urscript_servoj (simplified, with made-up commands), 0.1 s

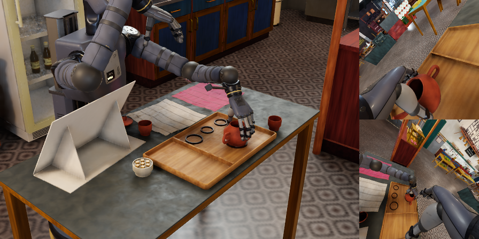R joints 110 42 -48 98 103 -103 21, 431 -155 1241, 3 3 -100, 70 71 5, 96, tips 15 -12 123, 21 106 124, 4 106 125, -13 107 122, -28 104 102. L joints 66 9 -50 66 51 -72 1, 677 -4 864, 0 0 -100, -75 66 0, 96, tips 15 13 122, 21 -101 125, 4 -102 125, -13 -97 122, -28 -95 107. Torso joints 589. Base. Camera 1082 -1489 1710, -36 81 -46, 92 40 0
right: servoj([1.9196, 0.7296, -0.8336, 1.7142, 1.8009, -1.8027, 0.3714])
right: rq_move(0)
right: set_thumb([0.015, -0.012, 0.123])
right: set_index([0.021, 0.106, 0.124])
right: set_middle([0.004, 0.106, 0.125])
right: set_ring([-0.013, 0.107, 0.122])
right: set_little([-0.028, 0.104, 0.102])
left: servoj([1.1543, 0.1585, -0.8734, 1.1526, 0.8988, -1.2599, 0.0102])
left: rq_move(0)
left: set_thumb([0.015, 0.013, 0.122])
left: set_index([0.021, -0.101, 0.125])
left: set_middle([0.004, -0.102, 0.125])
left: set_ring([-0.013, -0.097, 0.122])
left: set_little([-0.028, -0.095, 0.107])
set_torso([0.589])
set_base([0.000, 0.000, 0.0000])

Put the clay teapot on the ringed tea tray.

right: servoj([1.9197, 0.7300, -0.8333, 1.7150, 1.8013, -1.8028, 0.3719])
left: servoj([1.1528, 0.1588, -0.8743, 1.1564, 0.8965, -1.2597, 0.0129])
left: rq_move(29)
left: set_thumb([0.015, 0.003, 0.124])
left: set_index([0.020, -0.090, 0.127])
left: set_middle([0.004, -0.096, 0.126])
left: set_ring([-0.012, -0.096, 0.122])
left: set_little([-0.028, -0.096, 0.107])
set_base([0.000, 0.000, 0.0001])
